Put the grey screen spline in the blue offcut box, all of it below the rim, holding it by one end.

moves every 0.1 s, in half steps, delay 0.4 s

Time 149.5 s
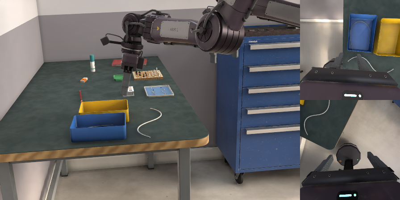C518 R564570578500600500575500566110e641539537 L478588546478597492494507600043e542533478

hold
hold
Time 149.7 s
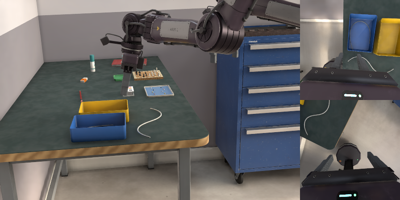C518 R564570578500600500575500566110e641539537 L478588546478597492494507600043e542533478

hold
hold
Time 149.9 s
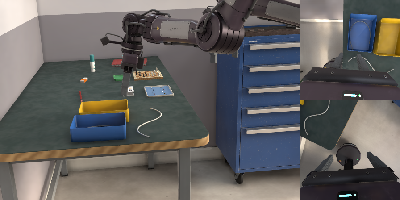C518 R564570578500600500575500566110e641539537 L478588546478597492494507600043e542532478

done
